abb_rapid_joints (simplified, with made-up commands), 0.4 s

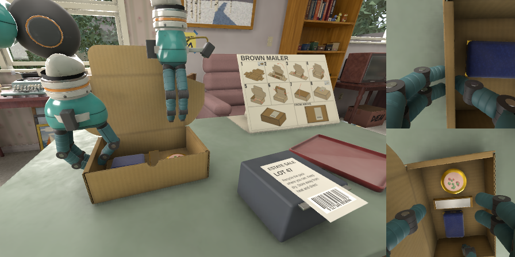R joints 101 43 -71 85 -93 89 66, 546 -75 149, 5 -1 -100, -100 3 -5, 57, tips 0 -38 145, 12 36 147, -12 37 147. L joints 95 48 -82 97 -106 74 -17, 528 98 54, 18 1 -98, -1 -100 -1, 5, tips 0 11 143, 12 -12 146, -12 -10 145. Torso joints 437. Base. Camera 193 -24 250, 89 -24 -39, -26 -97 0
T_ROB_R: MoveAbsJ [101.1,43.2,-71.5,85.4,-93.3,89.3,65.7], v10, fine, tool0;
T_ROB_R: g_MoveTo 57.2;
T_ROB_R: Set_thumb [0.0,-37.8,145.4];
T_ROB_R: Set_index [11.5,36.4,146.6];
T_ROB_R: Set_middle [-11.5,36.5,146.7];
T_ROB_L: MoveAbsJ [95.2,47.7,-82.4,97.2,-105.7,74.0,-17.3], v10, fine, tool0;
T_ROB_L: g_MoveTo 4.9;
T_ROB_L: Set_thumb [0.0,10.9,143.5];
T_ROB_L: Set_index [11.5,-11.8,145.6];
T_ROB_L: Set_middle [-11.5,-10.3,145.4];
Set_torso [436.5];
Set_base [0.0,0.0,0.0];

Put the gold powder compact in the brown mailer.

T_ROB_R: MoveAbsJ [108.9,45.5,-68.2,95.9,-93.6,93.7,74.8], v300, fine, tool0;
T_ROB_R: g_MoveTo 47.4;
T_ROB_R: Set_thumb [0.0,-32.0,144.4];
T_ROB_R: Set_index [11.5,31.0,145.7];
T_ROB_R: Set_middle [-11.5,31.1,145.7];
T_ROB_L: MoveAbsJ [94.5,50.0,-82.5,101.8,-106.8,74.4,-14.2], v50, fine, tool0;
T_ROB_L: g_MoveTo 0.0;
T_ROB_L: Set_thumb [0.0,1.6,139.2];
T_ROB_L: Set_index [11.5,-4.4,142.9];
T_ROB_L: Set_middle [-11.5,-2.5,142.3];
